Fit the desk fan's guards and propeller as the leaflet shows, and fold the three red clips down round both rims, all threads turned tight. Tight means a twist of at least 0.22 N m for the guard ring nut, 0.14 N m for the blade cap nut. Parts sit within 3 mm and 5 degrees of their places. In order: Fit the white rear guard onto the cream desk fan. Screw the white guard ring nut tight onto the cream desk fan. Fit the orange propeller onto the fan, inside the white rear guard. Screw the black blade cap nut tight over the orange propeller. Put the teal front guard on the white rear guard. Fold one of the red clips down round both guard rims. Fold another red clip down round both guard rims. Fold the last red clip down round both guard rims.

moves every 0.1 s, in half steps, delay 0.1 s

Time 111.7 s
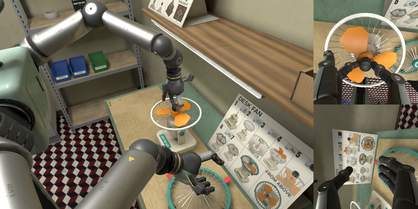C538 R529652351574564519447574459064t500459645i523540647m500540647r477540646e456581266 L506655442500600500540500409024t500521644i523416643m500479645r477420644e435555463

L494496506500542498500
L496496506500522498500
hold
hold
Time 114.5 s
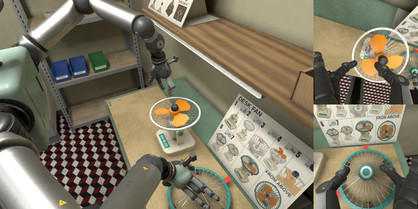C538 R520679365565571527539499408071t500453645i523603629m500541646r477603629e467588276 L495641459514599508563497423041t500530645i523399631m500471646r477398630e422546482

Rt500497499i500499500m500499500r500500501 L450500577492410467500r500499499e438508580
Rt500499499 L451502573490412465500r500498498
Rt500503500 L451504571485414463500
L451508573481414461500
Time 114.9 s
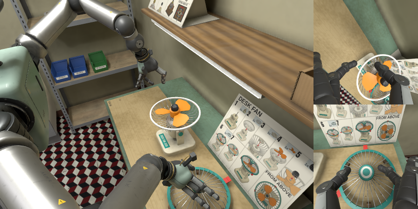C538 R520679365565571527539499408066t500454645i523599632m500538646r477602630e467588276 L484641475531593518594473479041t500530645i523398629m500471646r477399631e407548502

Ri500502498r500501499 L452510575477416460500
R498498502t500502500 L453510573475418458500e430532555
Ri500505496 L450512575471420456500e422536552
Rr500502498 L450514575467424454500e412546552
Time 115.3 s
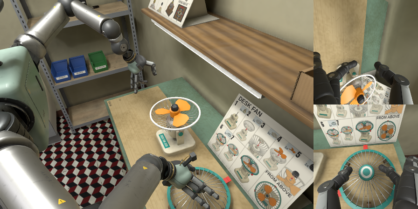C538 R520679365565571527539499408064t500458645i523597634m500539646r477601631e467588276 L474644491546585527574447541041t500530645i523398629m500471646r477399631e391555516

Ri500506494 L450516579464426449500
Ri500503497 L448518582464430449500
Ri500503497 L448522586461434451500
L450526585461442453500
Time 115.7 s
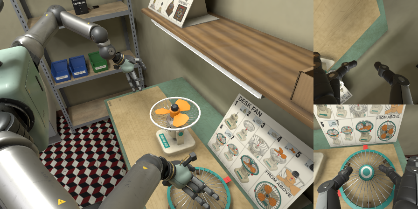C538 R520679365565571527539499408064t500458645i523600631m500539646r477601631e467588276 L465647507558575534525445580041t500530645i523398629m500471646r477399631e368568527

L459526571469456462500
L470520552480474474500
L484510527491488487500
L495502508498496496500
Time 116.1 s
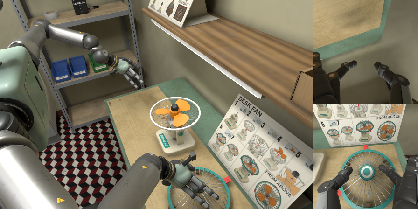C538 R520678365565571527539499408064t500458645i523601631m500539646r477601631e467588276 L456653523565565539480465592041t500530645i523398629m500471646r477399631e343582528

L500498498
hold
hold
hold
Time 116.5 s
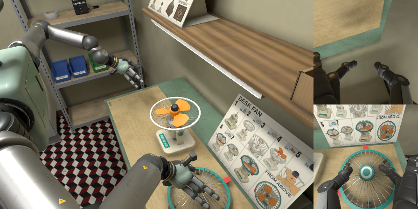C538 R520679365565571527539499408064t500458645i523601631m500539646r477601631e467588276 L456653523566565539479466592041t500530645i523398629m500471646r477399631e341583528

R496498498 L498498498
L500498496
hold
hold
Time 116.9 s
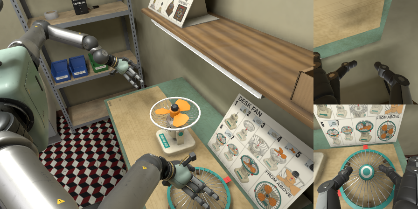C538 R520679365565571527539499408064t500458645i523601631m500539646r477601631e467588276 L456653523566565539479466592041t500530645i523398629m500471646r477399631e341583528

R498498498
hold
Lt500522500i500511508m500504500r500504504
Lt500520502i500518513r500512509
Lt500517501i500517512r500510508
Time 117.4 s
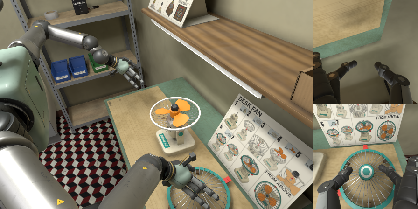C538 R520679365565571527539499408064t500458645i523601631m500539646r477601631e467588276 L456653523566565539479465592044t500534645i523400631m500472646r477400632e342583528

Lt500518499i500519510m500502501r500519511
Lt500521497i500520509r500519510
Lt500519497i500520508r500520510
Lt500516497i500521506r500520507
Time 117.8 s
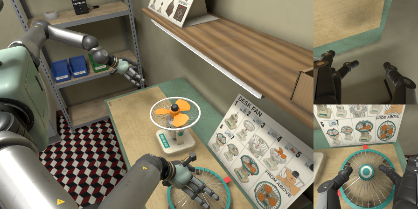C538 R520679365565571527539499408064t500458645i523601631m500539646r477601631e467588276 L456653523566565539479465592064t500557645i523424646m500475647r477420645e342583528

Lt500512498i500521505r500521506
Lt500511498i500520503r500517504
Lt500510497i500516501r500515502
Lt500510497i500512500r500512501
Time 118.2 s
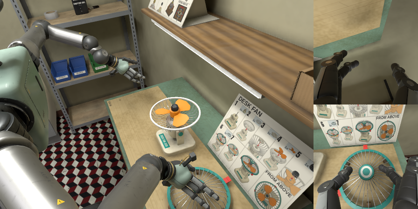C538 R520679365565571527539499408064t500458645i523601631m500539646r477601631e467588276 L456653523566565539479465592081t500574643i523449653m500476647r477443653e342583528

Lt500509496i500509499r500510500
Lt500509496i500508499r500508499
R498506498 Lt500509496i500507498r500507499
R496522498 Lt500508496i500506498r500507499
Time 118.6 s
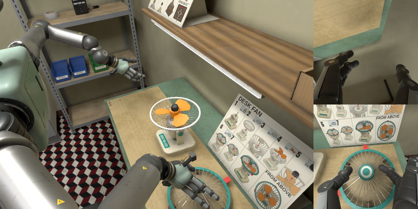C538 R520679365565571527539499408064t500458645i523601631m500539646r477601631e467588276 L456653523566565539479465592091t500585639i523462652m500476647r477457653e342583528

R494536498 Lt500508495i500506498r500507498
R494540498e504526504 L498498498t500508495i500506497r500507498
R496538498 Li500506497r500506498
R498534496 Li500505497r500506498
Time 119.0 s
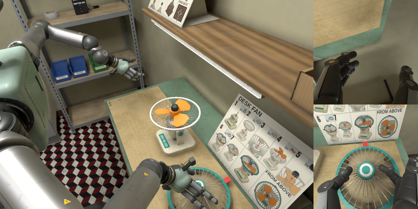C538 R519685365565571527539499408064t500458645i523601631m500539646r477601631e468591277 L456653523566565539479466592101t500595634i523470649m500476647r477466651e342583528

R500524498 Lr500506497
Lr500506497
Lr500504498
hold
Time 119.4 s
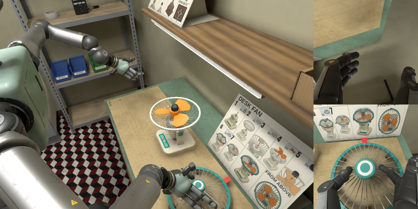C538 R519691364565571527539499408064t500458645i523601631m500539646r477601631e469594279 L456653523566565539479465592104t500598631i523475647m500476647r477473648e342583528

hold
Rt500503500i500502498m500497500r500502498
Rt500507500m500493500
Rt500510500m500490500
Rt500512500m500489500
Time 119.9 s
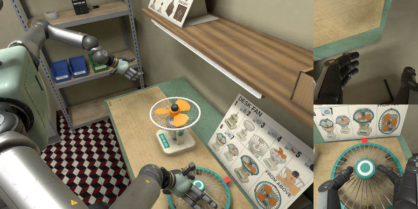C538 R519691364565571527539499408057t500461645i523600631m500535646r477600631e469594278 L456653523566565539479465592104t500598631i523475646m500476647r477475647e342583528

Rt500504499i500502498m500494499r500502498
Rt500515496i500500499m500476493r500499500
Rt500528490i500497502m500458481r500497502
Rt500534487i500495504m500452475r500495504
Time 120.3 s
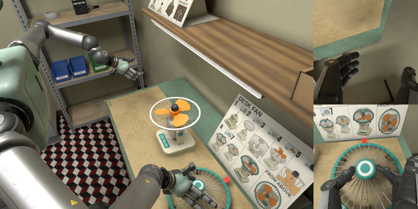C538 R519691364565571527539499408047t500466645i523599633m500531646r477599632e469594278 L456653523566565539479465592104t500598631i523475646m500476647r477475647e342583528

R498484500i500495503r500495503
R498458500t500535486i500497502m500451474r500497502
R498426502i500498501r500498501
R496402506502502500500
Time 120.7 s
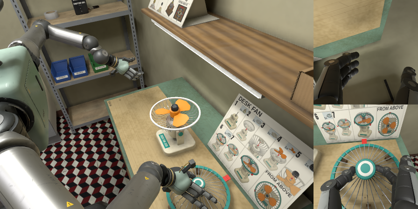C538 R519685364565571527539499408044t500468644i523588641m500530646r477588640e468593277 L456653523566565539479465592104t500598631i523475646m500476647r477475647e342583528

R493390514
R493388520500502500500e515450513
R494388530
R493390542498504500500t500534487i500504497r500502498
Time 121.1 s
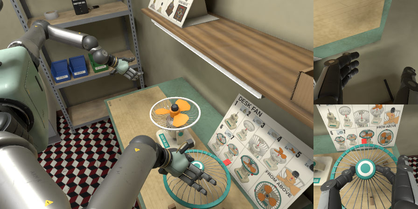C538 R518662368565571527538500407044t500468644i523585643m500530646r477586642e466584275 L456653523566564539479465592104t500598631i523475646m500476647r477475647e342583528

R488394553
R483402563
R483412575500504500500e545422600
R480424587e535400621
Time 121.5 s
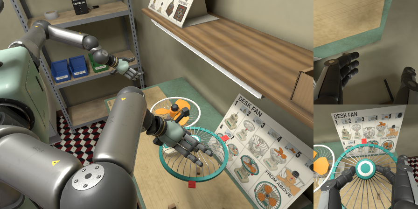C538 R516640380566571525536500407044t500468644i523584643m500530646r477586642e474571288 L456653523566565539479465592104t500598631i523475646m500476647r477475647e342583528

R477438597e516386634
R475450602500502500500e498388642
R474464604500504500500e492420640
R474478610e488444639
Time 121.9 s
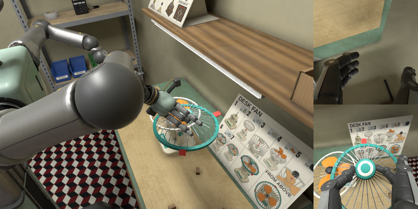C538 R512628401567570523533500406044t500468644i523584643m500530646r477586642e478548316 L456653523565565539479465592104t500598631i523475646m500476647r477475647e342583528

R474494610500502500500e482460637
R476504609500502500500e480482633
R476520605e487510621
R477536597e490530612
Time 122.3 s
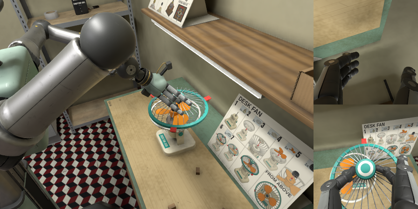C538 R507627426568570521531499405044t500468644i523584643m500530646r477586642e474539346 L456653523566565539479466592104t500598631i523475646m500476647r477475647e342583528

R480544577502502500500
R487544545
R493530520 L498496496
R498512502
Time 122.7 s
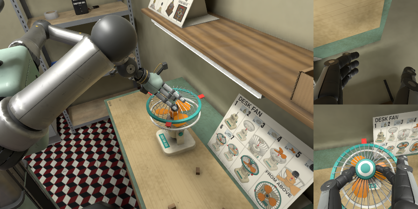C538 R503637441568570521530499405044t500468644i523584643m500530646r477586642e472545366 L456653523566565539479466592104t500598631i523475646m500476647r477475647e342583528

R498500496
hold
hold
R500516496498502498500
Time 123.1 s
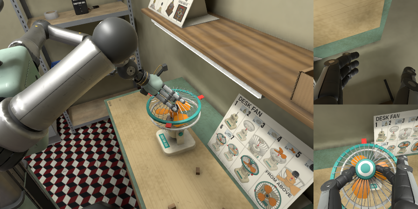C538 R503638441568570521530500405044t500468644i523584643m500530646r477586642e472546367 L456653523566565539479465592104t500598631i523475646m500476647r477475647e342583528

R504534494498504496500
R504536494
R500528496
R498520496500500500500
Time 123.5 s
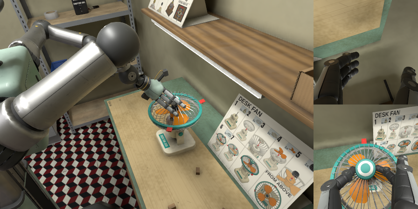C538 R504643441570569519529498404044t500468644i523584643m500530646r477586642e472550370 L456653523566565539479466592104t500598631i523475646m500476647r477475647e342583528

R498512496
R496506498
hold
hold
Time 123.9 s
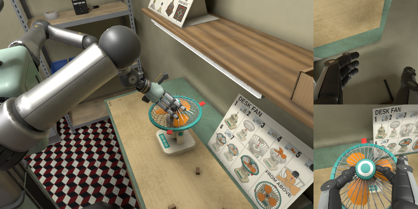C538 R504647441570569519529498404044t500468644i523584643m500530646r477586642e473552371 L456653523566565539479466592104t500598631i523475646m500476647r477475647e342583528

hold
L507484488487490491500
L514470479469478482500
L522466468452466474500
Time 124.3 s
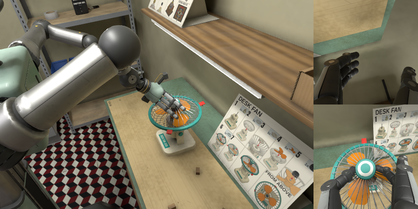C538 R504647441570569519529498404044t500468644i523584643m500530646r477586642e473552372 L457651522567564538473473592104t500598631i523475646m500476647r477475647e342583528

L529466458438456467500
L531472456430452465500
L531476458426450467500
L531478460424450466500
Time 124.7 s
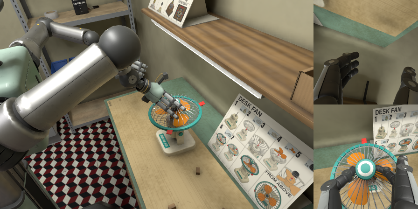C538 R504647441570569519529498404044t500468644i523584643m500530646r477586642e473552372 L463645515570564532446517583104t500598631i523475646m500476647r477475647e347581529

L529480460422450468500
L529482460422450470500e524492500
L529484460422452472500
L529486458420452474500
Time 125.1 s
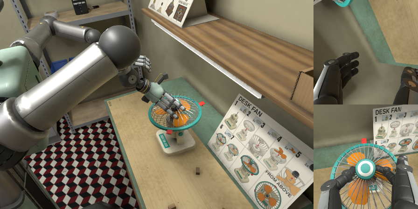C538 R504647441570569519529498404044t500468644i523584643m500530646r477586642e473552372 L471641505575562523434571525104t500598631i523475646m500476647r477475647e352580529

L529488458419452478500
L531492458417452480500
L533498456417454482500e534504500
L535506454421456484500e540504499
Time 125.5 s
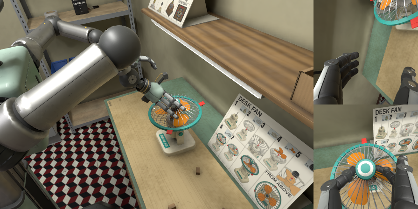C538 R504647441570569519529498404044t500468644i523584643m500530646r477586642e473552372 L478639497579560514451575456104t500598631i523475646m500476647r477475647e358580529

L531516456427458487500e538508497
L522524470441468490500
L511528483458478493500
L503518492478488496500
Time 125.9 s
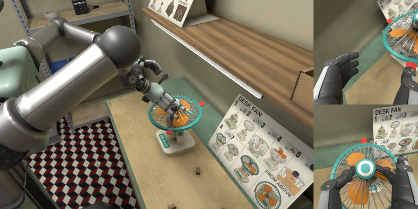C538 R504647440570569519529498404044t500468644i523584643m500530646r477586642e473552372 L484643490581558508473549417104t500598631i523475646m500476647r477475647e365582529

hold
hold
hold
hold
hold
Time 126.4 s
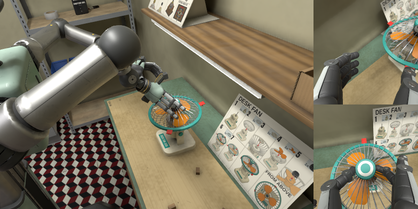C538 R504647441570569519529498404044t500468644i523584643m500530646r477586642e473552372 L484646489582557507478541411104t500598631i523475646m500476647r477475647e365584529

L498498496
L500498496
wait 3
L497514492
L495530488
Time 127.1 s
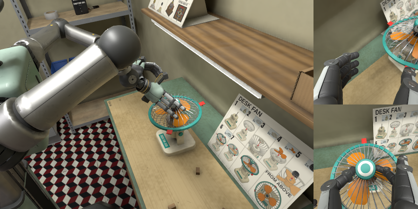C538 R504647441570569519529498404044t500468644i523584643m500530646r477586642e473552372 L485646489582557506478541411104t500598631i523475646m500476647r477475647e365584529

L497536488
L499534490
L499532492
L498528494t500499501
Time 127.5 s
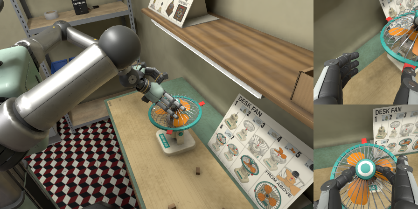C538 R504647441570569519529498404044t500468644i523584643m500530646r477586642e473552372 L484653487582558507478541411104t500598631i523475646m500476647r477475647e367587529

L500524494t500498502
L505518492t500496503
L509510489t500496503
L511502487t500497502e522498498
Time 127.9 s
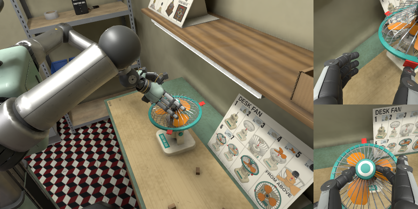C538 R504647440570569519529498404044t500468644i523584643m500530646r477586642e473552372 L485658486582558506478541411103t500597632i523475646m500476647r477475647e368590529

L511498485t500500501e524496496
L513496485t500501499e524498496
L511496487
Lt500502499
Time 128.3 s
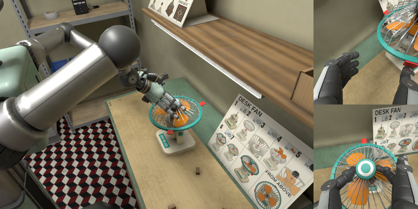C538 R504647440570569519529498404044t500468644i523584643m500530646r477585642e473552372 L486659485581558505476541412103t500596633i523475646m500476647r477475647e371589528

R496500498 Lt500503498
hold
hold
L505492508496498496500t500503497
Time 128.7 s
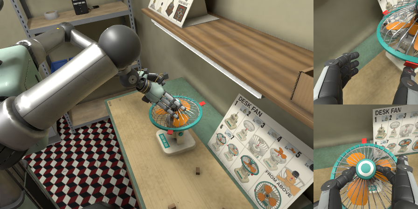C538 R504647440570569519529497404044t500468644i523584643m500530646r477585642e473552371 L486659485581559505475541412104t500597632i523475646m500476647r477475647e371589528

L508484533494502494500t500505495
L528478556495506492500t500504496
L554474560492512493500t500501500
L576474552492514493500t500498502e532492496
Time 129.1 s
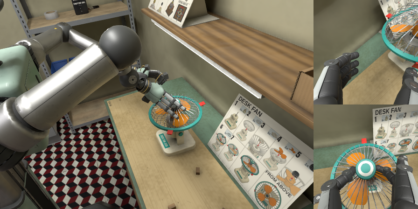C538 R504647440570569519529498404044t500468644i523584643m500530646r477585642e473552371 L490657491583556500473540412107t500601628i523475646m500476647r477475647e367589529

L590474535492516493500t500497503e557490490
L595476517494516496500t500497503
L598478505494516496500
L599482491492516493500t500498502
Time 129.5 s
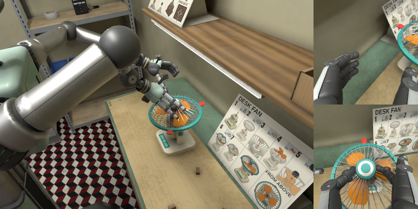C538 R504647440570569519529498404044t500468644i523584643m500530646r477585642e473552371 L508652500584552487464536414105t500599630i523475646m500476647r477475647e377588527

L594484477492514493500t500498501e587512464
L591488464494514494500e591512457
L588488452494516494500e590522450
L578494442494514496500t500501499e578536448
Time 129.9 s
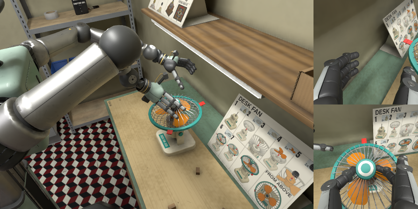C538 R504647441570569519529498404044t500468644i523584643m500530646r477585642e473552372 L530649496584547474455533417103t500597632i523475646m500476647r477475647e396590520

L571500439494514496500t500502499e570544443
L552504446494512496500
L533504458496508496500
L516502477t500499501
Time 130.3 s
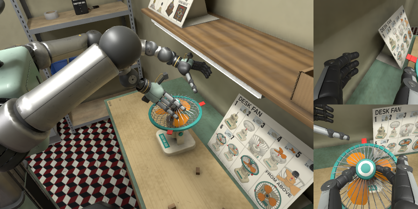C538 R504647440570569519529498404044t500468644i523584643m500530646r477585642e472552372 L545649485582544463448531420104t500598631i523475646m500476647r477475647e411597509

hold
Rt500533488i500505497m500450473
L496496498
L498498494
